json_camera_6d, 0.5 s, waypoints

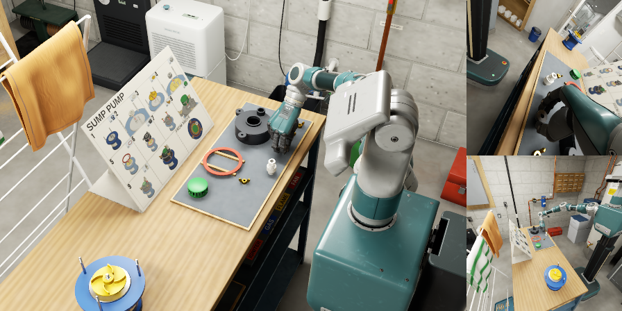R 159 -28 1698, 1 72 70, -60 56 -57, 21, tips 15 29 124, 24 65 125, 7 65 125, -10 40 60, -21 40 54. Base. Camera 1194, -1 -72 -70
{"arm": {"position": [0.159, -0.028, 1.698], "rotation": [0.796, 0.417, -0.439, -0.605, 0.559, -0.567], "gripper": 0.021, "thumb": [0.015, 0.029, 0.124], "index": [0.024, 0.065, 0.125], "middle": [0.007, 0.065, 0.125], "ring": [-0.010, 0.040, 0.060], "little": [-0.021, 0.040, 0.054]}, "base": [0.000, 0.000, 0.000]}

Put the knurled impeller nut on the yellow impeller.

{"arm": {"position": [0.158, -0.049, 1.676], "rotation": [0.796, 0.416, -0.439, -0.605, 0.559, -0.567], "gripper": 0.006, "thumb": [0.015, 0.038, 0.122], "index": [0.023, 0.060, 0.124], "middle": [0.006, 0.060, 0.124], "ring": [-0.010, 0.041, 0.057], "little": [-0.022, 0.041, 0.051]}, "base": [0.000, 0.000, 0.000]}
